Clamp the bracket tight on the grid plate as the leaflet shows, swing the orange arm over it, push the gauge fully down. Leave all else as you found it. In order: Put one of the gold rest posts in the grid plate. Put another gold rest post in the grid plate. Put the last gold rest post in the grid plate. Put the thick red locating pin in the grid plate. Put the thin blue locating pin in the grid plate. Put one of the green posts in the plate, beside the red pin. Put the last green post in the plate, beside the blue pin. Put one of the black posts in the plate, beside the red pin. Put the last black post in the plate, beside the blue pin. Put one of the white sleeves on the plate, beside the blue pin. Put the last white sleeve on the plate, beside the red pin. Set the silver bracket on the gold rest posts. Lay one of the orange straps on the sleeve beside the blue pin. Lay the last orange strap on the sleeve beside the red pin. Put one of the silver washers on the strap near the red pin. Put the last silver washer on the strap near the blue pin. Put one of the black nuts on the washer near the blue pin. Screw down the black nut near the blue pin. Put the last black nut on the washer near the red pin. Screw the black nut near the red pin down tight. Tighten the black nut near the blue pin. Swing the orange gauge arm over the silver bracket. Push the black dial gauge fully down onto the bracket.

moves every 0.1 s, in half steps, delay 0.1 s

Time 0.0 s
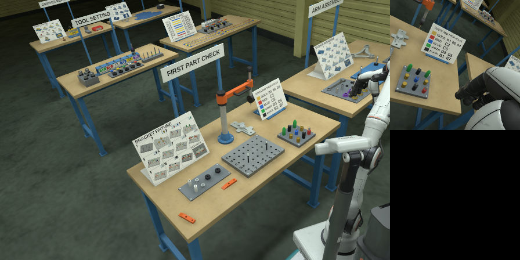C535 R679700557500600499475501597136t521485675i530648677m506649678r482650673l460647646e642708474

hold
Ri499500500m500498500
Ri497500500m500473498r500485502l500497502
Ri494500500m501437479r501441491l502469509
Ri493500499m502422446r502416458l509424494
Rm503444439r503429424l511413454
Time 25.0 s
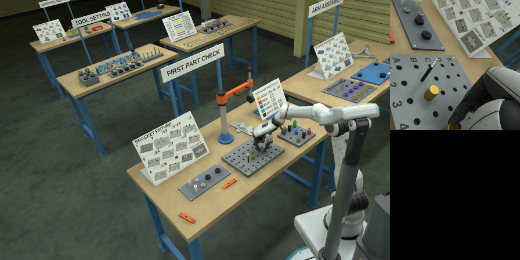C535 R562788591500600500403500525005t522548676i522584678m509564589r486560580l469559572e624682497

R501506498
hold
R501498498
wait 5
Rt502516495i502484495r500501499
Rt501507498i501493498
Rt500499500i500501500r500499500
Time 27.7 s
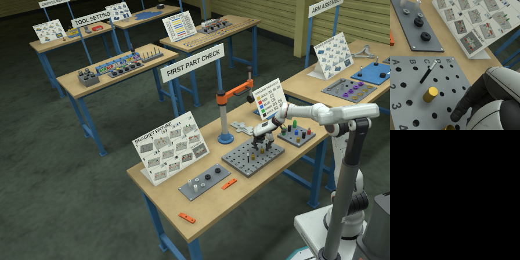C535 R562784590500600500403500525021t521536676i522597678m509562605r486557594l470556584e624682495

R538412509500512500500
R571438519500522500500
R595468528497530501500
R605488531497532501500
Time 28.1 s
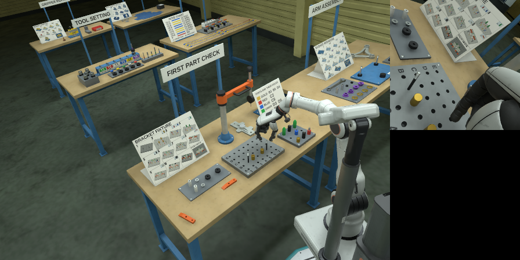C535 R570767593500600501406499533022t521536676i522597678m509562605r486557594l469555585e628679489

R608498530498532499500
R608500530501532498500
R607500532501534498500
R608500530499534497500
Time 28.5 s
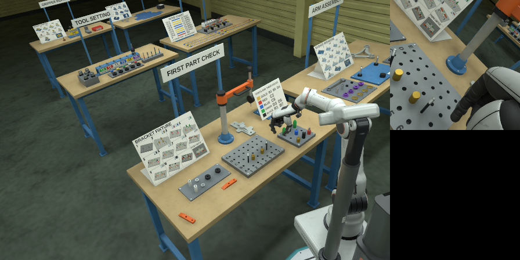C535 R593766600498600500417499555022t521536676i522597678m509562605r486557594l469555585e632678486

R608506530500534496500
R603516530502532496500
R582546524502524496500
R550580516501516498500
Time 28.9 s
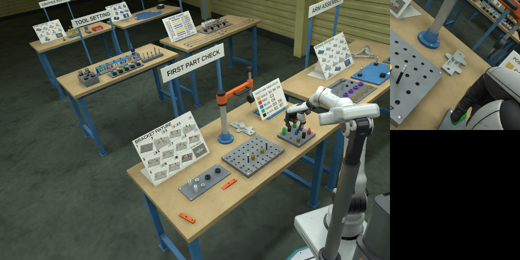C535 R618768608499600500435499576022t521536676i522597678m509562605r486557594l469555585e635679487

R523590507
R509578500
R501558498
R499540497
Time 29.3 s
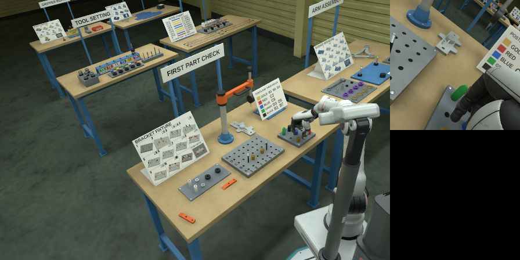C535 R622786609499600499438500579022t521536676i522597678m509562605r486557594l469555585e637680492

R499522497
hold
hold
R500498500501502498500i500499500
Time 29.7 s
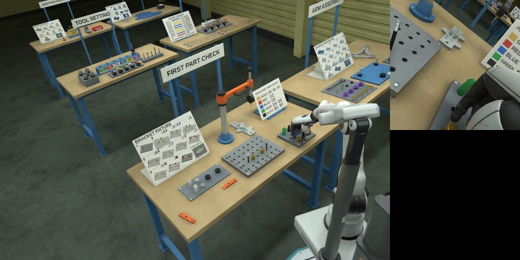C535 R622790609499600500438500579022t521536676i522597678m509562605r486557594l469555585e637681493

R497500501t500504500i500495500
R498500499501500498500
Rt500504500i500495500
Rt500503500i500495500
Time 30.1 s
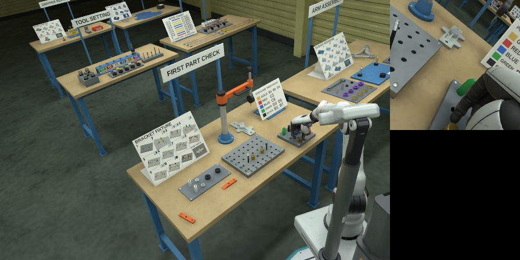C535 R622790609500600500439500579017t521539676i522594678m509562605r486557594l469555585e636681493

Rt500503500i500495500
Rt500503500i500494500
Rt500504500i500494500
Ri501494500
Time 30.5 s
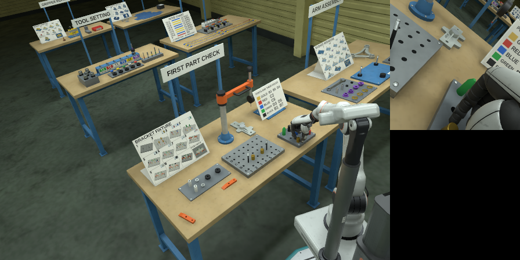C535 R622790609501600500439500579011t521543676i522588678m509562605r486557594l469555585e636681493

Rt500504500i500500499
R501496498t499500500i501497499
R501490498t500507498i501490497m500500498r500500498l501500498
R501470498t501513496i502483495m500499495r500500496l501501496
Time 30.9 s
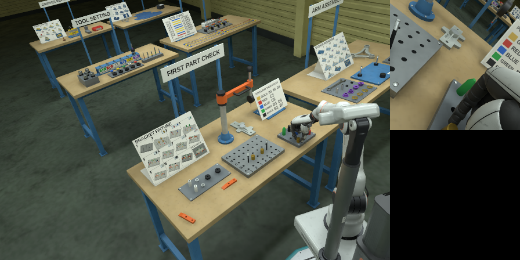C535 R622790609501600500439500579007t521545677i523585678m509562606r486557594l469555585e636680493

R499446497t502519494i503481493r500500496
R493420496i503482494m500500495r500500496l501501496
R480406495m500500495r500500496l501501496
R451424492r500500496
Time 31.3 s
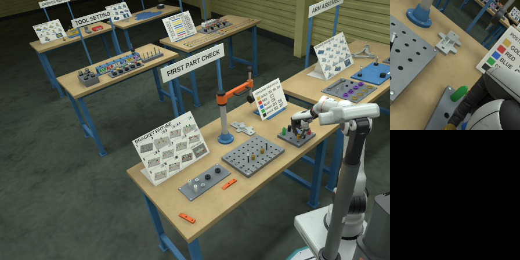C535 R621777609500600501439500579005t521546676i523583678m509562600r486557589l470556580e635679487

R418452489m500500496r499501496l500501497
R399478489m500500496r499501496l500501497
R395492487
R395498487m500500496r500501496l500501497
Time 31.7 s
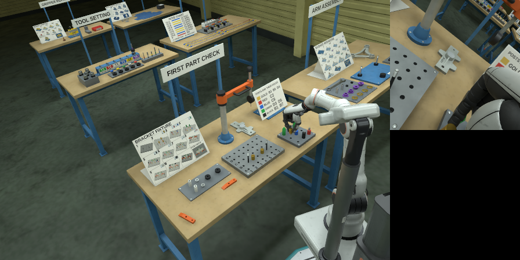C535 R606768608501600501439500579005t521546676i522583678m509562595r486558584l470558576e633678484

R393498486
R393498486t503517495m500501496r500502498l500501498
R398498486
R398498486m500502498r499502499
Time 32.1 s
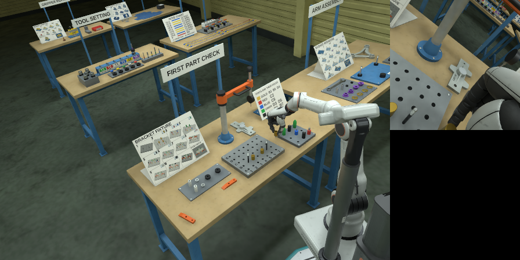C535 R580768605502600500439501579005t521546676i522583678m510563591r486559581l469559573e628678484

R395498487501500503500
R393498486
R398502486
R402516486
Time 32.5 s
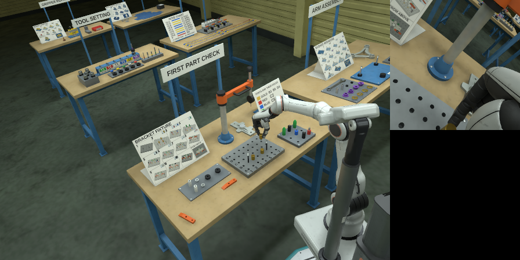C535 R557768602502600500439501579006t522546676i522583678m510564589r485560580l469559573e622680488

R414534489
R448550493
R484554497
R503546499
